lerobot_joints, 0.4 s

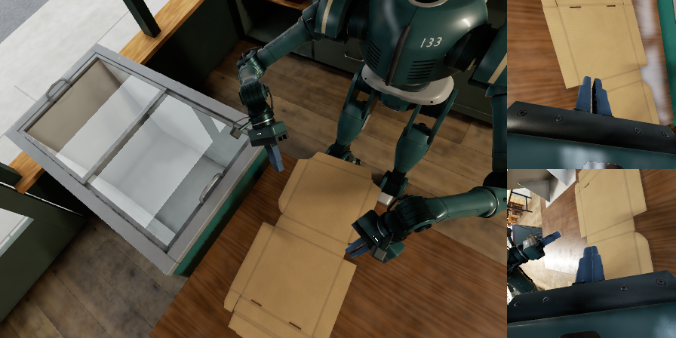R joints 52 44 -35 111 -106 73 50, 527 -132 1054, 48 60 -65, 15 -78 -61, 0. L joints 55 30 -40 92 -127 81 23, 604 137 974, 49 -33 -81, -34 -92 18, 5. Torso joints 388. Base. Camera 772 148 1800, -24 -40 -88, -57 80 -20
{"right_j1.pos": 51.9, "right_j2.pos": 43.7, "right_j3.pos": -34.7, "right_j4.pos": 110.8, "right_j5.pos": -106.4, "right_j6.pos": 72.7, "right_j7.pos": 50.3, "right_grip.pos": 0, "left_j1.pos": 54.7, "left_j2.pos": 29.5, "left_j3.pos": -40.3, "left_j4.pos": 91.7, "left_j5.pos": -126.9, "left_j6.pos": 80.9, "left_j7.pos": 22.9, "left_grip.pos": 4, "t1.pos": 388.0, "forward.pos": 0.0, "left.pos": 0.0, "turn_left.pos": 0.0}

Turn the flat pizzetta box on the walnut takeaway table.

{"right_j1.pos": 57.2, "right_j2.pos": 29.7, "right_j3.pos": -50.7, "right_j4.pos": 97.3, "right_j5.pos": -118.5, "right_j6.pos": 80.6, "right_j7.pos": 55.3, "right_grip.pos": 0, "left_j1.pos": 56.5, "left_j2.pos": 20.4, "left_j3.pos": -44.7, "left_j4.pos": 81.5, "left_j5.pos": -135.4, "left_j6.pos": 85.0, "left_j7.pos": 40.1, "left_grip.pos": 1, "t1.pos": 387.9, "forward.pos": 0.0, "left.pos": 0.0, "turn_left.pos": 0.0}
